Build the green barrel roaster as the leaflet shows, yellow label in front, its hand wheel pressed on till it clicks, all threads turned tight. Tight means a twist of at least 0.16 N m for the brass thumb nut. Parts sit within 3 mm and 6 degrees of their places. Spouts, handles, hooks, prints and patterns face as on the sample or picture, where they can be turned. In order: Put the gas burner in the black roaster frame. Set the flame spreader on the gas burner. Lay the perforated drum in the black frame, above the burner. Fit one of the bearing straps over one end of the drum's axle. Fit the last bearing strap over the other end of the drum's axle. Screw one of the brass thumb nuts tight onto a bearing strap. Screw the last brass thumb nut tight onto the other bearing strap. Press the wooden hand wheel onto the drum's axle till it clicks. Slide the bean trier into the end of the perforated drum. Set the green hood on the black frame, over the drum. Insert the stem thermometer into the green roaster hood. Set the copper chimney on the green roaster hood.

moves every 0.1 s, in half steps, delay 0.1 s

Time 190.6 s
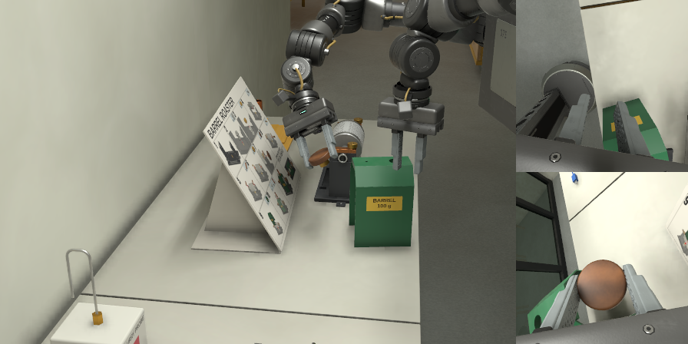C522 R535648617521568430422554530051e556584715 L570635565500600500415500553031e604540518

R536484626519564430500e538508624
R534484626519564430500e547504616
R533484623517564432500e555508615
R532486625519564430500e562508610
R534484626518562427500
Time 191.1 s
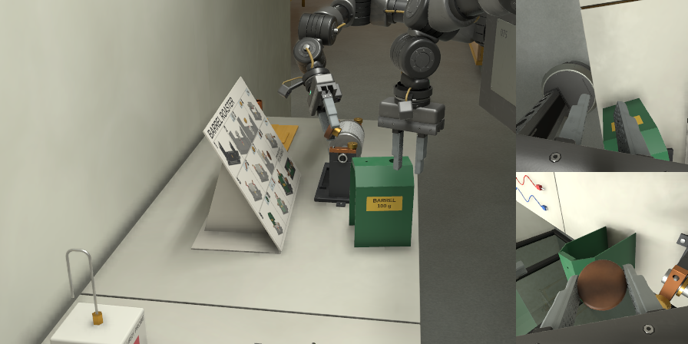C522 R544644651520567428498574568051e567587749 L571634565500600500415500553031e604540518

R535484624517562429500
R533484623517562429500
R534484626518562427500
R534484626518562427500
R532484625518562427500e581494559
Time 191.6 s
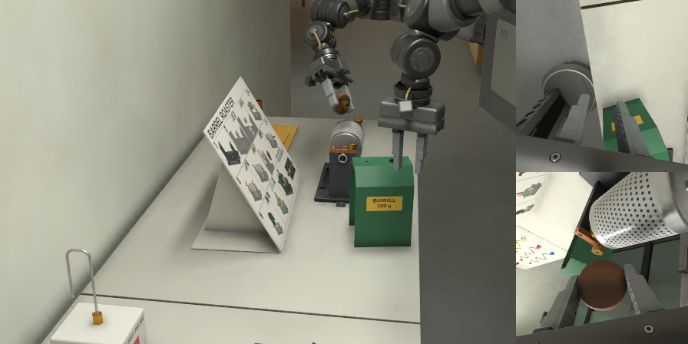C522 R553639685521565427577536553051e588589774 L571634565500600500415500553031e604540518

R532484622517560429500e576494549
R532488622516560427500e571496540
R532500622517558426500e557500531
R531520616517556429500
R523560586512542448500
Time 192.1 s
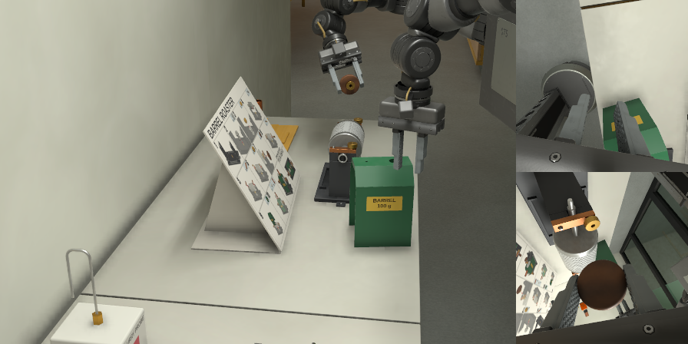C522 R563638721521562424593464496051e611589789 L571634565500600500415500553031e604540518

R512598554510526466500
R504614524506512484500
R500606503
R497576485
R496542473
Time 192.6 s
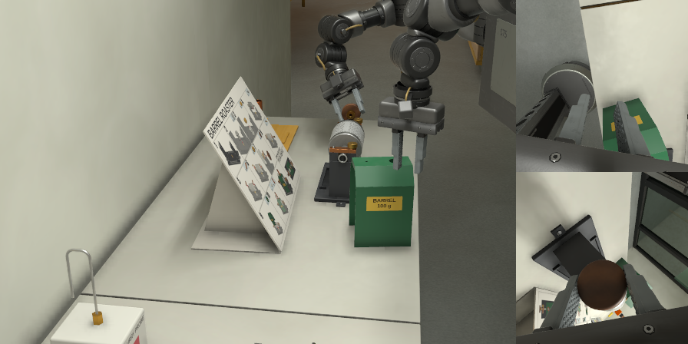C522 R564664727522561424585450484051e610597788 L570634565500600500415500553031e604540518

R498516480
R501504493500500500500
hold
hold
R500498497
R499498492
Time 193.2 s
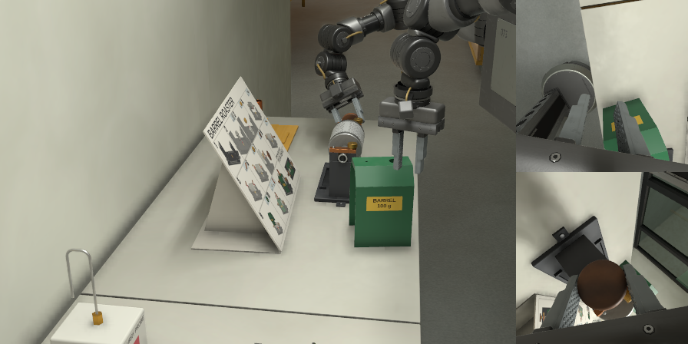C522 R564666725522561424585450484051e609598788 L571634565500600500415500553031e604540518

R499498492
R499498492
R498500493
R499500494
R500500497
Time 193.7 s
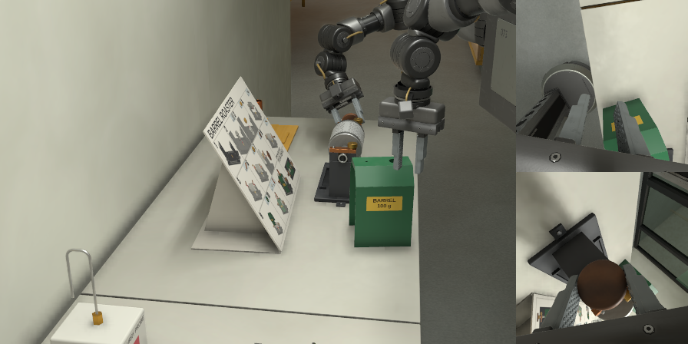C522 R564666722522561424585450484051e608598787 L571634565500600500415500553031e604540518

hold
hold
R499500494
R497500487
R497498485
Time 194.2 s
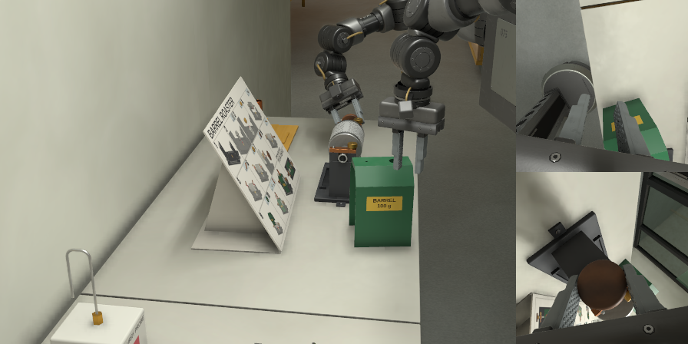C522 R563666721522561424585450484051e608598787 L571634565500600500415500553031e604540518

R497498485
R497500485
R497500485
R498500483
hold
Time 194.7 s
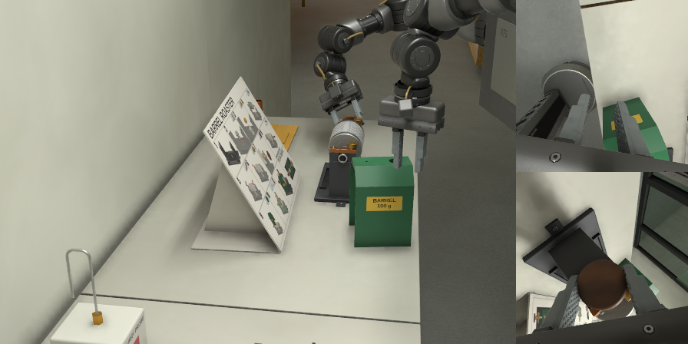C522 R563666720522561424585450484051e607598787 L571634566500600500415500553031e604540519

R497498485
hold
R496500483
R495500481
R493500476
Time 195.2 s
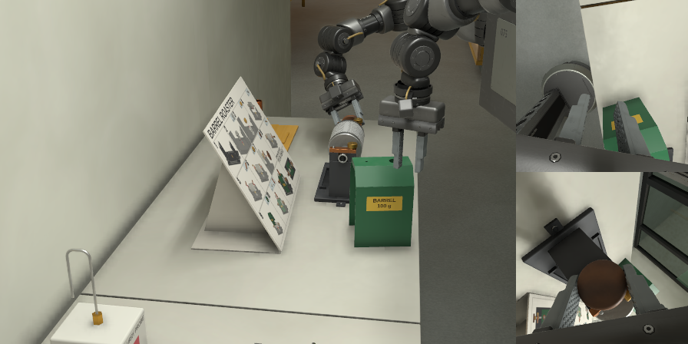C522 R563666719522561424585450484051e607598787 L571634566500600499415500553031e604540519

R494500472
R493500468e490496497
hold
R491500467 L497504487
hold
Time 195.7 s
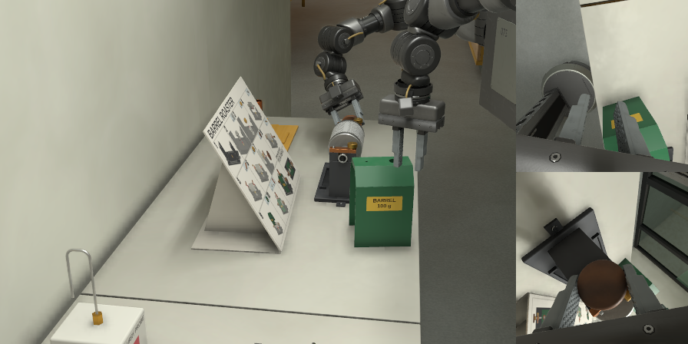C522 R563666719522561424585449484051e606597786 L571634567500600499415500553031e604540519

hold
R495500478
R498500490
R500500503
R503500513
R504500514 L499500502
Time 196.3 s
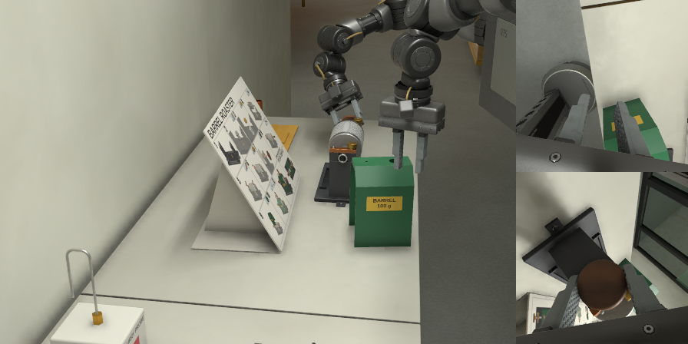C522 R563666719522562424585450484051e607597787 L571634565500600500415500553031e604540518

R503500513 L499498507
hold
R503500513
hold
R504500511
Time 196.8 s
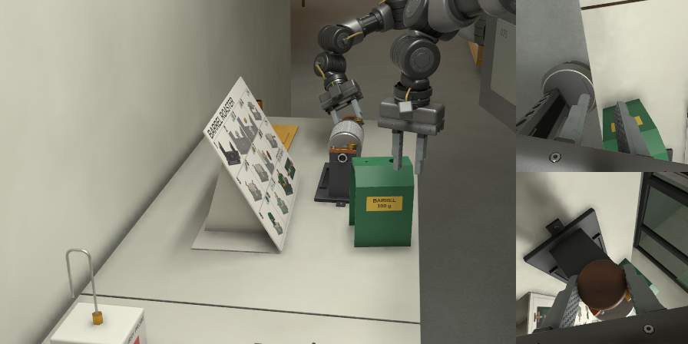C522 R563666720521562424585450484051e608597787 L570635565500600500415500553031e604540519

R502500507
R502500501500500500511
R502500501 L503498503
R500500500 L503500500
R500498500
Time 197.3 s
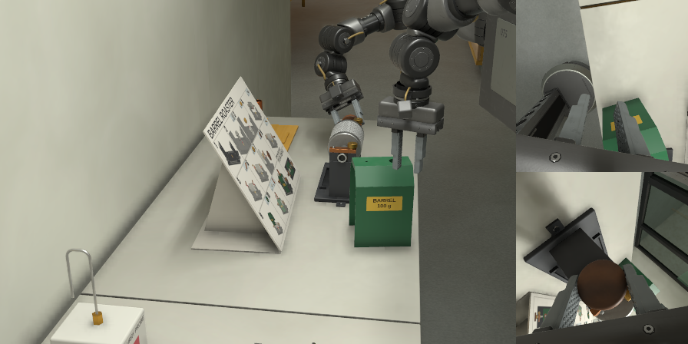C522 R563666720521562424585450483062e608597787 L570634566500600500415500553031e604540519

R499496502
R498488519 L500500497
R495476537 L501500498
R491450539
R480434530502498501478
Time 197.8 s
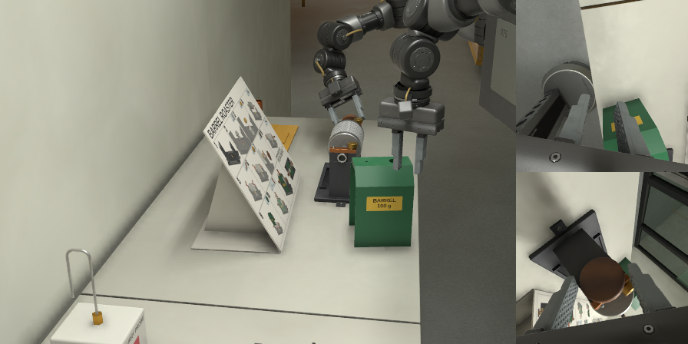C522 R562662725521562424585450483062e609595788 L571634565500600500415500553031e604540518

R439462512507498504500 L500500500
R396504497513498506500e403472441 L498500499
R373534491519496508500e381472418
R370550491527494512500e381478405
R380564489542492519500
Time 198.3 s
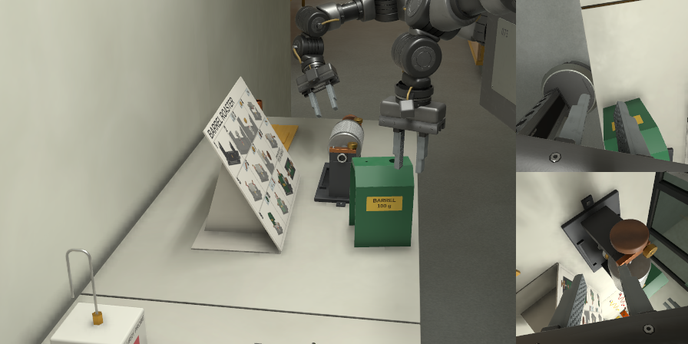C522 R539660727519570432588457480040e585589771 L570634565500600500415500553031e604540518

R387570490558488527500
R398572491571484530500
R412568490577482529500
R435552491565486525500
R457534493547490518500
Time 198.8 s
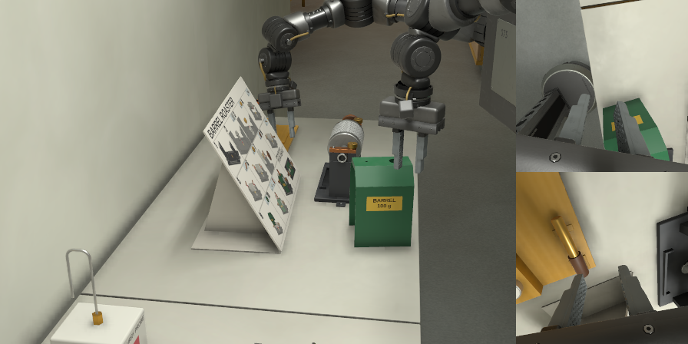C522 R514676726508597477597487477040e567587750 L571634565500600500415500553031e604540519

R480518499526494509500
R494506501510498503500
hold
hold
hold
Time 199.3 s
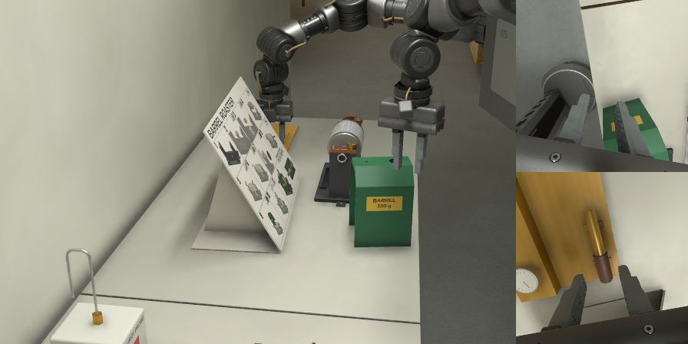C522 R508681725500600500598500481040e563587741 L571634565500600500415500553031e604540518

hold
hold
R501502498
hold
hold
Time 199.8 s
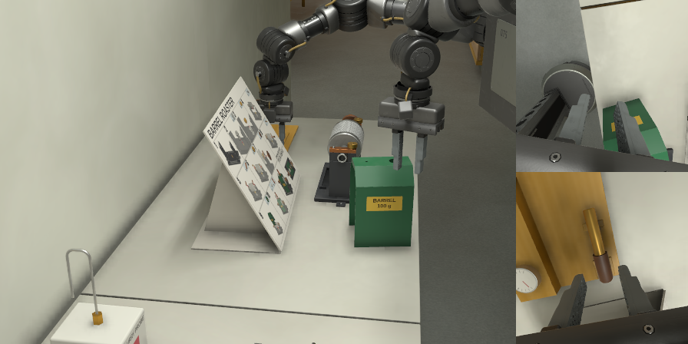C522 R508681724500600500598500481040e563588741 L571634565500600500415500553031e604540518

hold
R501516498
R501534498500498500500
R501540498
R500534500
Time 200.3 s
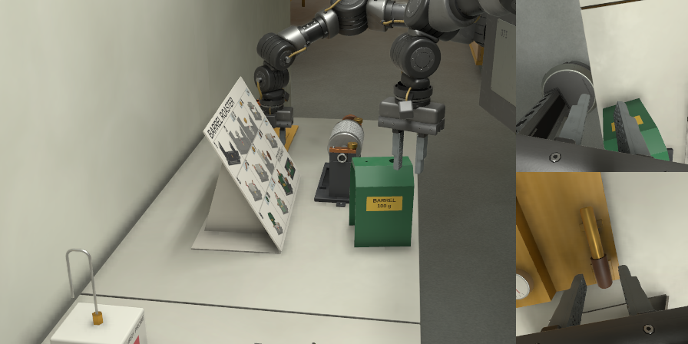C522 R509687724500600500598500482040e562591740 L571634565500600500415500553031e604540518

R500522500
hold
hold
R500500500500500500460
hold
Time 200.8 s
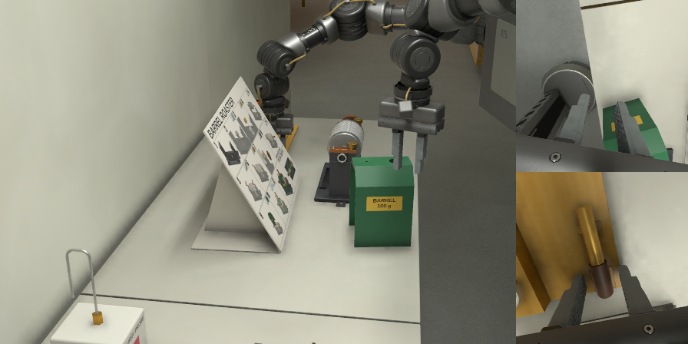C522 R509690724500600500598500482040e562593740 L571634565500600500415500553031e604540518

hold
hold
hold
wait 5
R502498501
hold
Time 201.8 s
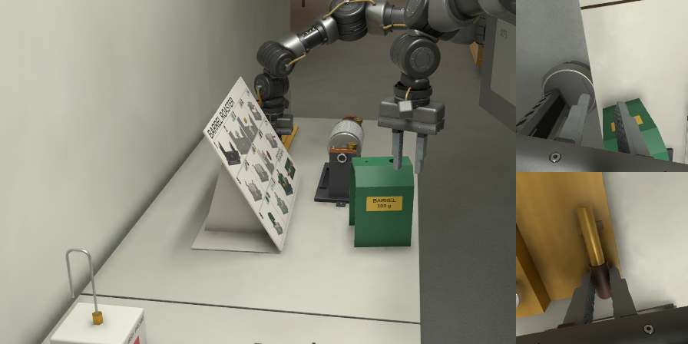C522 R509690724500600500598500482019e562593740 L571634565500600500415500553031e604540518

hold
hold
R500472500
R500442500
R502412501
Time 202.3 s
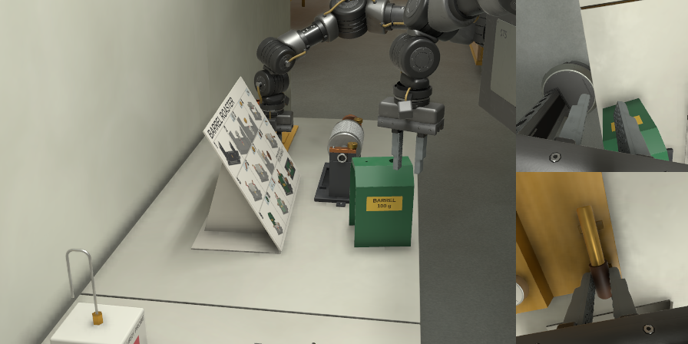C522 R508686724500600500598500482019e562592740 L570634565500600500415500553031e604540518

R503390500
R501378498500500500500
R501376498e514420496
R503378497e514414486
R506378487e518408478
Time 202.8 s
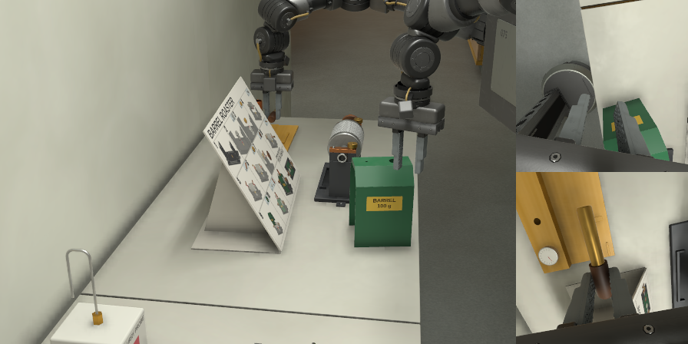C522 R509652724500600500598500482019e567569742 L570634565500600500415500553031e604540518

R517400457e517418473
R531424427e519430474
R543464403e509456476
R546498393e498484477
R547516389e489498470
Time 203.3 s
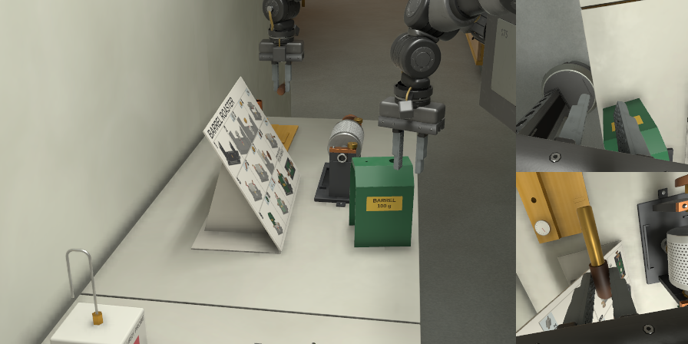C522 R518636704499600501598501482019e570554735 L571634565500600500415500553031e604540518

R549522387e485504464
R547520389e482506456
R549518387e481506448
R550518386e485494433
R549518387e488490423
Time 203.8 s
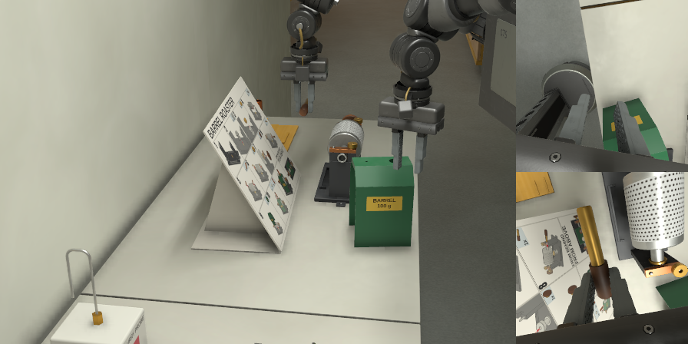C522 R531641673500600500598500481019e565554721 L571634565500600500415500553031e604540518

R549518387e486498419
R549520387
R548528392
R543540401500498500500
R531562427
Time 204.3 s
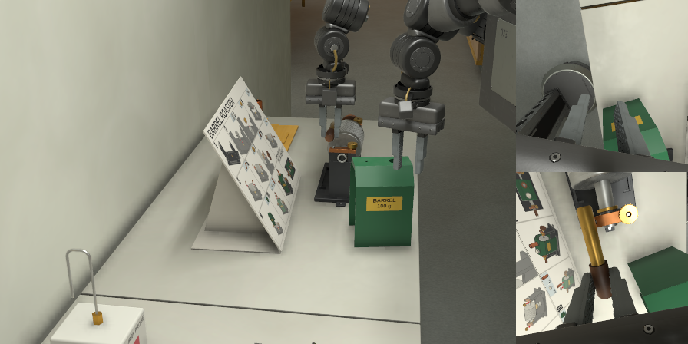C522 R543647646500600500598500482019e562556703 L571634565500600500415500553031e604540518

R519580458
R507572488
R502552504
R502526507
R500506503
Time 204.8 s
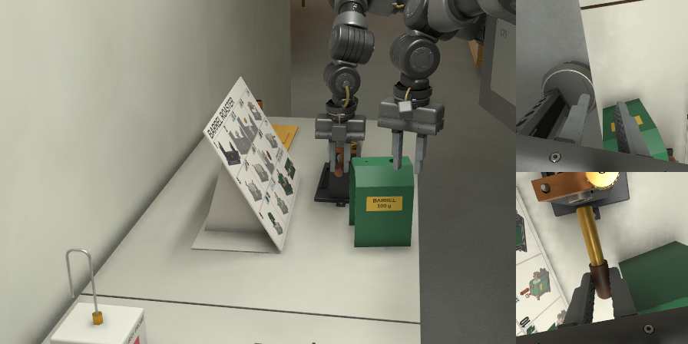C522 R546665638500600500598500482019e558569692 L570634565500600500415500553031e604540518

hold
hold
R497500503500508500500
R492500506498516499500
R490500510498520499500
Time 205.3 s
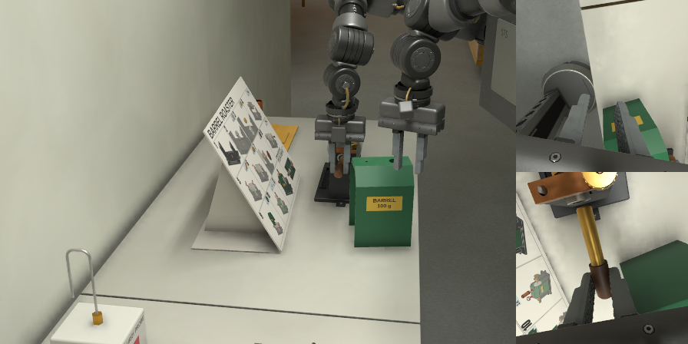C522 R545665638500600500597500477019e558570693 L571634565500600500415500553031e604540518

R491500511500518500500
R495500509500512500500
R498498506500506500500
hold
R501500506502496501500
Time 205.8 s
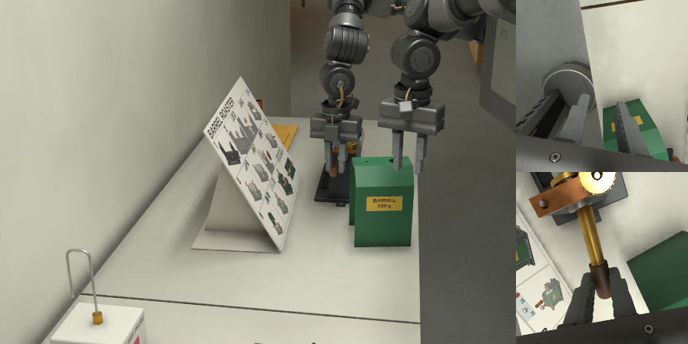C522 R544665640500600499594500467019e557570695 L571634565500600500415500553031e604540518

R502500504500492500500
R506500505500488500500
R509500505502486501500
R510498503500486500500
R510498500500488500500
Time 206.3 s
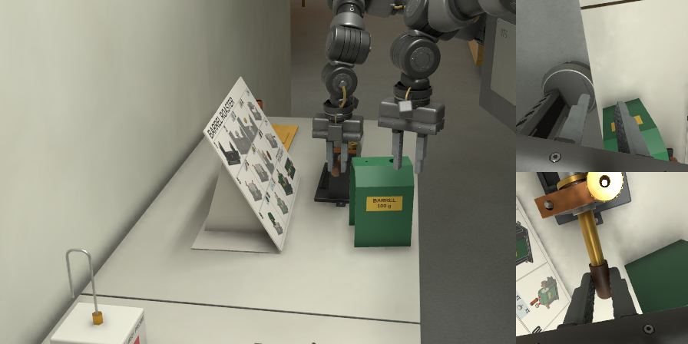C522 R545665641500600500597500476019e557570696 L571634565500600500415500553031e604540518

R508500499500490500500
R506500499501494498500
hold
hold
R502498504
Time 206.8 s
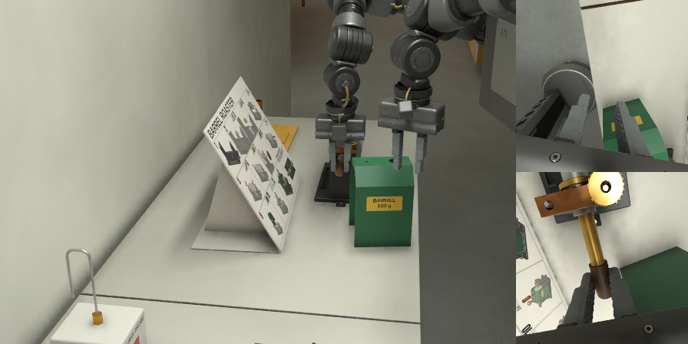C522 R547665641500600500598500482019e557570696 L571634565500600500415500553031e604540518

R504498517
R506498531
R508500538
R508500540
R508498538
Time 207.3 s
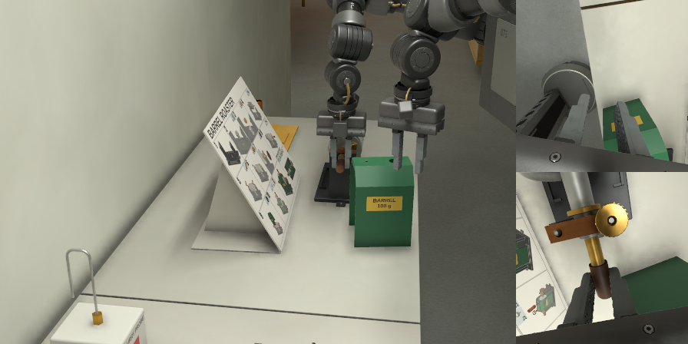C522 R548665648500600500598500482019e557569703 L571634565500600500415500553031e604540518

R507498532
R505498525
R503500515
R502500507
hold
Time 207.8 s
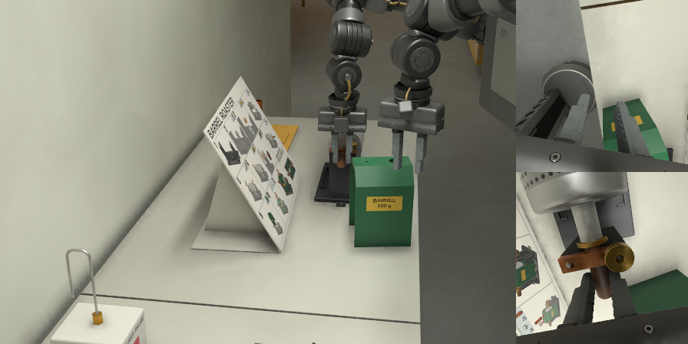C522 R549665654500600500598500482019e558569709 L570634565500600500415500553031e604540518

hold
hold
R502500504500500500511 L502500481
R502496504 L506500461e521518462
R503474503e508474499 L507498454e523528457
R504450493 L506500458
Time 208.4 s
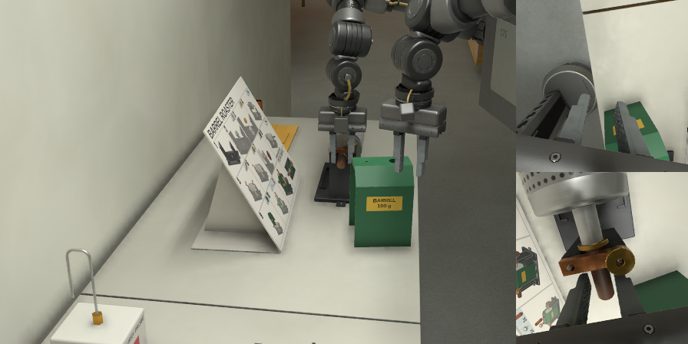C522 R549665654500600499598500482030e558569710 L571634561500600500415500553031e606542515

R522438467502496501500 L503500474
R545440439500492500504
R560448420500490500500
R565456411500488500500
R570460405500488500500e521468408
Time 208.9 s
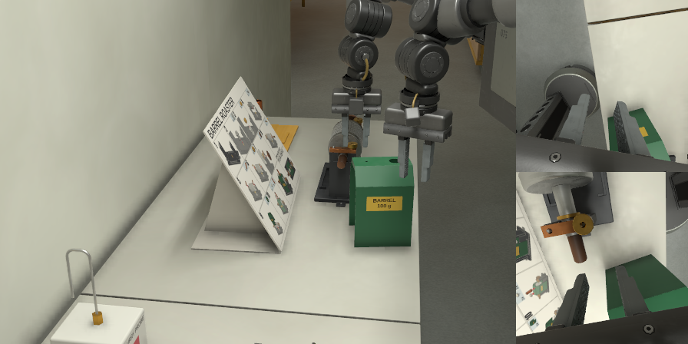C522 R560649640500600500599500488034e562557696 L571634555500600500415500553031e609545510

R570464405501490498500e527468408 L501500498
R567470410501490498500
R559478419500490500500
R541498443498492499500
R524514468498496499500
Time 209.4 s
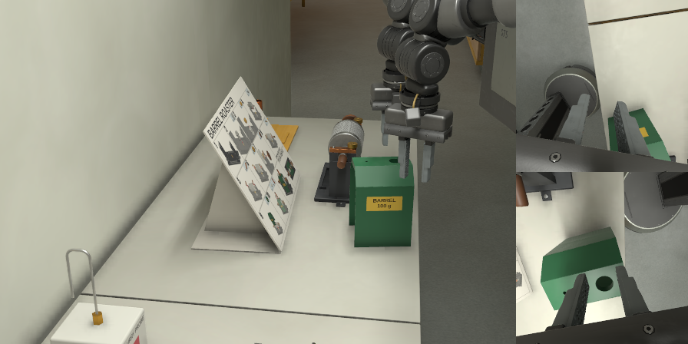C522 R576641618500600501600500497034e568551676 L572634555500600500415500553031e609545510

R511514486
hold
hold
hold
R500518500499498502500
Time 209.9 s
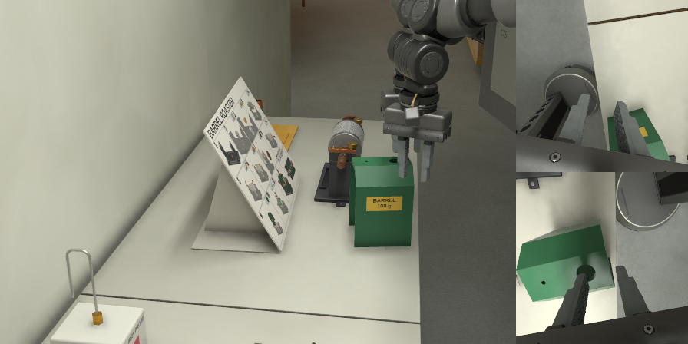C522 R579643614500600500600500499034e569553671 L571634555500600500415500553031e609545510

R500538500
R500542500
R500538500
R500524500 L500500500
R502510501
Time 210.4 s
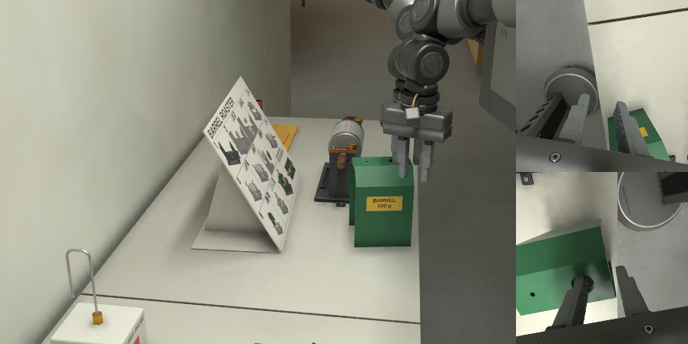C522 R579652613500600500600500500034e567560669 L571634555500600500415500553031e609545510

hold
hold
R499500502500500500466
hold
R500500500
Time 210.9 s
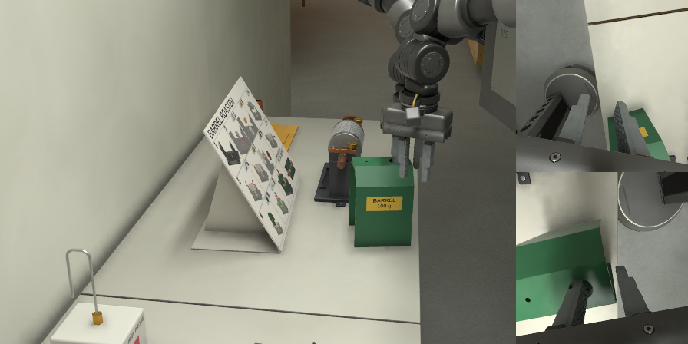C522 R579653613500600500600500500030e566560669 L572634555500600500415500553031e609545510

hold
hold
hold
R500472500
R500438500e518452510
R500404500e529428516
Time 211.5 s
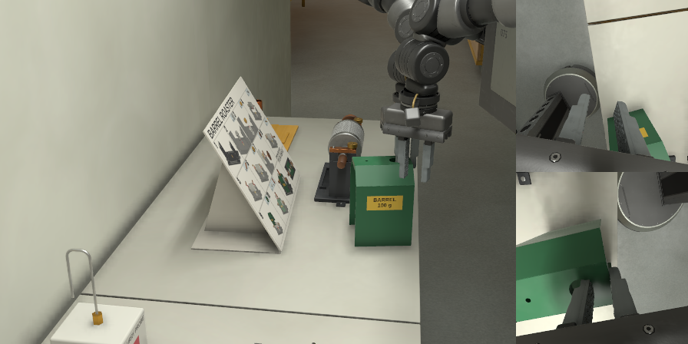C522 R579651613500600500600500500020e567559670 L571634555500600500415500553031e609545510

R502380504e535420524
R499370514499492502500e550402536
R493380533499484502500e553402549
R485400565500470503500e539424576
R475430596502458501500e521450597
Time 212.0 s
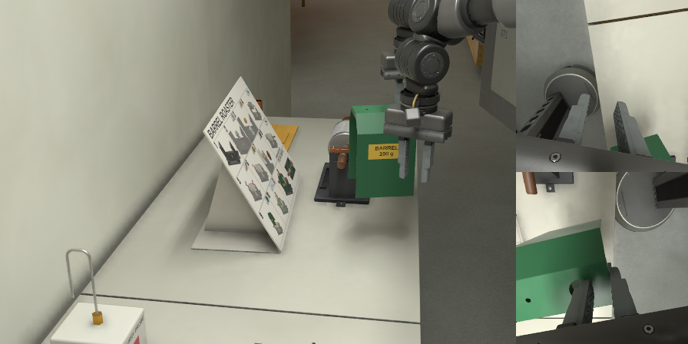C522 R578620617500600500600500505020e577536679 L572634555500600500415500553031e609545510

R469456617500448500500e513466614
R465474627500444500500e512478621
R469484630502444501500e516488619
R470482628502442501500e523492617
R471482624500442503500e529494612
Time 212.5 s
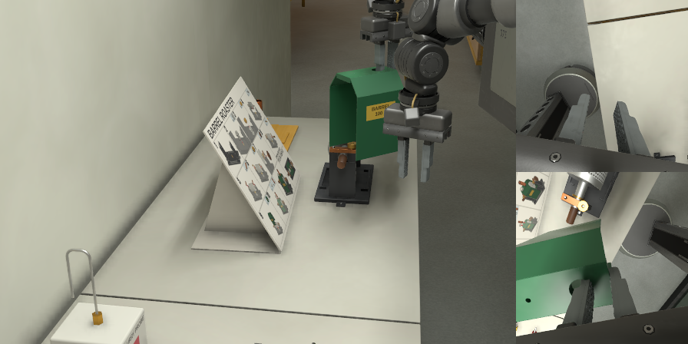C522 R570609651501600500583500556020e583527716 L571634555500600500415500553031e609545510

R469482622500444503500e537494603
R468482624502444501500e554488591
R468484624502444501500e558490584
R471486621500444503500e548502581
R474492611500450503500e535512570
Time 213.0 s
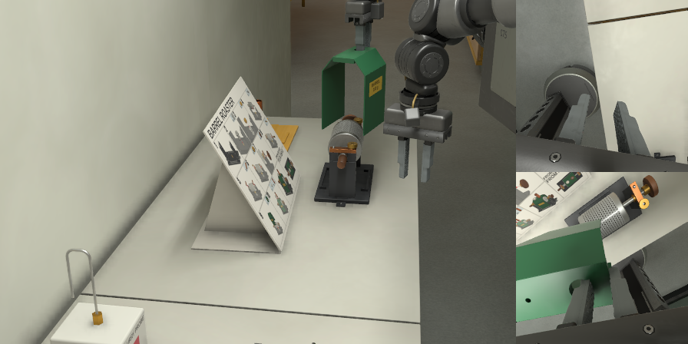C522 R562604685501600500542500591020e595526742 L571634555500600500415500553031e609545510

R479508579499464502500e520516548
R486520545500478500500
R492516519502490501500
hold
hold
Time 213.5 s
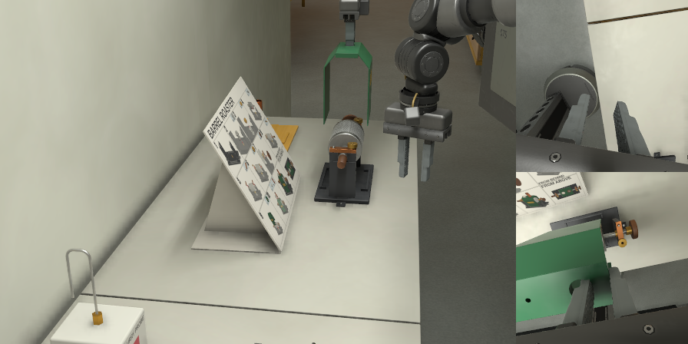C522 R558607701500600500519500598020e598529749 L571634555500600500415500553031e609545510

hold
R500526500
R500556500497500500500
R500578500
R498588499e465542510
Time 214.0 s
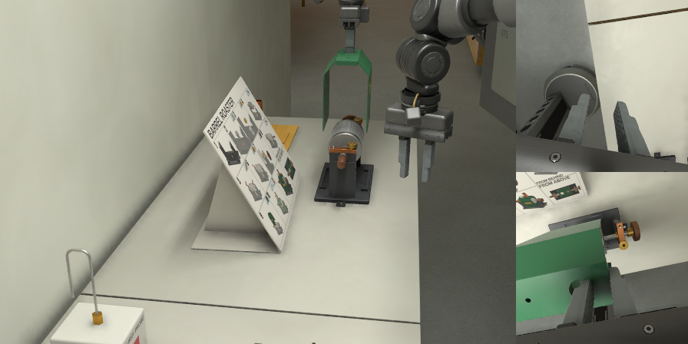C522 R558613700500600500519500598020e595533750 L572634555500600500415500553031e609545510

R501592498e464544506
R504588498e462546505
R504576498497500500500e465550508
R501564498e468556510
R500550500e475548508
